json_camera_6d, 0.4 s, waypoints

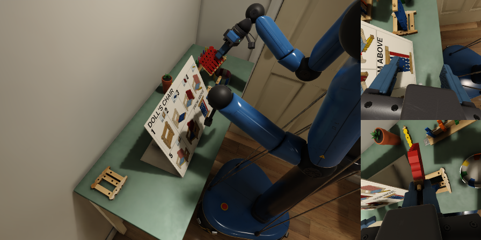R 188 -310 981, -54 59 60, 54 -30 79, 13. L 165 -68 846, 20 1 98, 76 63 -16, 74. Base. Camera 784, 6 -61 -79
{"right": {"position": [0.188, -0.310, 0.981], "rotation": [-0.645, -0.748, 0.156, 0.540, -0.302, 0.786], "gripper": 0.013}, "left": {"position": [0.165, -0.068, 0.846], "rotation": [0.617, -0.778, -0.117, 0.761, 0.628, -0.164], "gripper": 0.074}, "base": [0.000, 0.000, 0.000]}

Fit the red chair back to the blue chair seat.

{"right": {"position": [0.183, -0.270, 1.030], "rotation": [-0.863, -0.450, 0.230, 0.490, -0.632, 0.600], "gripper": 0.000}, "left": {"position": [0.165, -0.067, 0.845], "rotation": [0.617, -0.778, -0.120, 0.761, 0.628, -0.163], "gripper": 0.074}, "base": [0.000, 0.000, 0.000]}
